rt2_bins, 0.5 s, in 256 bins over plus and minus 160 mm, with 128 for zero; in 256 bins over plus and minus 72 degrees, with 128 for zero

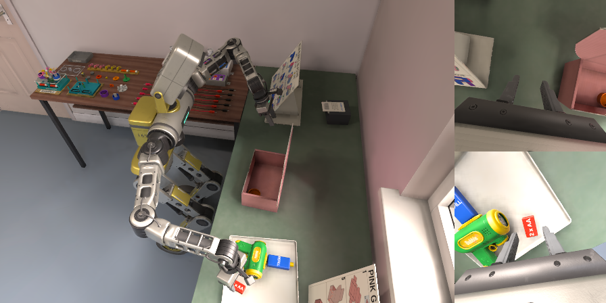R 432 -573 828, 13 -5 -99, -35 -94 1, 50. L 477 168 922, 42 -3 -91, -7 -100 0, 44. Base. Camera 529 -945 1942, -17 64 -75, 98 20 -5

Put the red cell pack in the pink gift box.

0 127 128 96 129 128 127 151 128 128 128 128 128 128 153 128 128 128
